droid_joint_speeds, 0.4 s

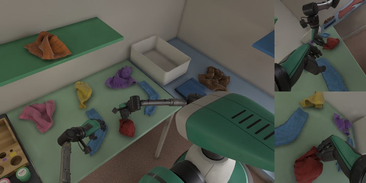R joints 67 23 -68 95 33 -93 76, 542 -35 38, -15 4 -99, 95 -26 -15, 3, tips 15 38 125, 22 56 126, 4 56 126, -13 57 122, -28 59 109. L joints 61 56 -59 91 -58 57 111, 521 149 79, 6 -35 -94, -16 92 -35, 40, tips 15 -20 124, 21 -75 125, 4 -74 125, -13 -75 122, -28 -77 109. Torso joints 214. Base. Camera 12 437 1015, 48 -50 -72, -65 -76 9

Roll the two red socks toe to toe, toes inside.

[-0.03, 0.00, -0.02, -0.03, -0.03, 0.05, 0.00, 0.97, 0.000, 0.000, 0.000, 0.000, 0.000, 0.000, 0.000, 0.000, 0.000, 0.000, 0.000, 0.000, 0.000, 0.000, 0.000, 0.00, 0.00, 0.00, 0.00, 0.00, 0.00, 0.00, 0.58, 0.000, 0.000, 0.000, 0.000, 0.000, 0.000, 0.000, 0.000, 0.000, 0.000, 0.000, 0.000, 0.000, 0.000, 0.000, 0.000, 0.000, 0.000, 0.000]
